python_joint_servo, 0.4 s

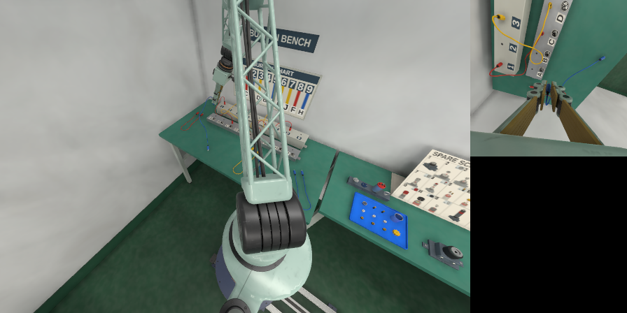R joints 49 46 91 32 38 -86, 706 -604 1040, 34 10 -93, -23 97 2, 12. Torso joints 224. Base. Camera 23 147 1648, 36 -52 -78, -82 -57 0
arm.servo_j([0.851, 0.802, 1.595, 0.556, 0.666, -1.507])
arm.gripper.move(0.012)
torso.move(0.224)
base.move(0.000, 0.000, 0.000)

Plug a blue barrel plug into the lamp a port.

arm.servo_j([0.866, 0.930, 1.489, 0.741, 0.598, -1.602])
arm.gripper.move(0.000)
